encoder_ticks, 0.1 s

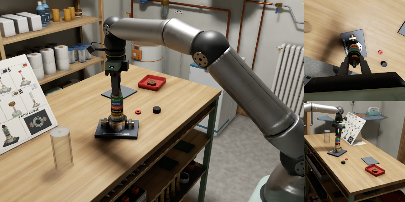R joints -16 43 -29 58 20 83 145, 677 24 179, 0 0 -100, 45 -89 0, 29. Torso joints 464. Camera 14 778 651, 49 -74 -46, -82 -57 3
1862,2535,1719,2711,2271,2992,3696,29,464

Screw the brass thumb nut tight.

1862,2538,1716,2706,2270,2997,3706,0,464
